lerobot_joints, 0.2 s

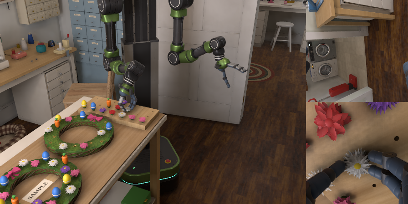R joints -14 -10 119 -40 -98 -110, 408 -210 925, 0 0 -100, -41 91 0, 31, tips 0 -25 146, 12 24 147, -12 23 147. L joints 30 -8 132 0 -108 0, 459 438 1048, 71 41 -56, -49 -28 -83, 126, tips 0 75 145, 12 -74 147, -12 -74 147. Torso joints 706. Base. Camera 1951 -511 1795, -85 25 -47, 28 96 0
{"right_j1.pos": -14.1, "right_j2.pos": -10.3, "right_j3.pos": 119.3, "right_j4.pos": -39.7, "right_j5.pos": -98.0, "right_j6.pos": -110.1, "right_grip.pos": 25, "right_thumb_x.pos": 0.0, "right_thumb_y.pos": -24.8, "right_thumb_z.pos": 145.7, "right_index_x.pos": 11.5, "right_index_y.pos": 23.5, "right_index_z.pos": 146.9, "right_middle_x.pos": -11.5, "right_middle_y.pos": 22.8, "right_middle_z.pos": 147.0, "left_j1.pos": 29.9, "left_j2.pos": -7.9, "left_j3.pos": 132.0, "left_j4.pos": 0.0, "left_j5.pos": -108.4, "left_j6.pos": 0.2, "left_grip.pos": 100, "left_thumb_x.pos": 0.0, "left_thumb_y.pos": 75.2, "left_thumb_z.pos": 145.4, "left_index_x.pos": 11.5, "left_index_y.pos": -74.1, "left_index_z.pos": 146.5, "left_middle_x.pos": -11.5, "left_middle_y.pos": -74.1, "left_middle_z.pos": 146.5, "t1.pos": 706.5, "forward.pos": 0.0, "left.pos": 0.0, "turn_left.pos": 0.0}

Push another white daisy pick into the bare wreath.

{"right_j1.pos": -14.2, "right_j2.pos": -9.9, "right_j3.pos": 120.9, "right_j4.pos": -39.9, "right_j5.pos": -99.6, "right_j6.pos": -111.3, "right_grip.pos": 12, "right_thumb_x.pos": 0.0, "right_thumb_y.pos": -16.8, "right_thumb_z.pos": 142.7, "right_index_x.pos": 11.5, "right_index_y.pos": 18.5, "right_index_z.pos": 144.9, "right_middle_x.pos": -11.5, "right_middle_y.pos": 17.8, "right_middle_z.pos": 145.0, "left_j1.pos": 29.9, "left_j2.pos": -7.9, "left_j3.pos": 132.0, "left_j4.pos": 0.0, "left_j5.pos": -108.4, "left_j6.pos": 0.2, "left_grip.pos": 100, "left_thumb_x.pos": 0.0, "left_thumb_y.pos": 75.2, "left_thumb_z.pos": 145.4, "left_index_x.pos": 11.5, "left_index_y.pos": -74.1, "left_index_z.pos": 146.5, "left_middle_x.pos": -11.5, "left_middle_y.pos": -74.1, "left_middle_z.pos": 146.5, "t1.pos": 706.4, "forward.pos": 0.0, "left.pos": 0.0, "turn_left.pos": 0.0}
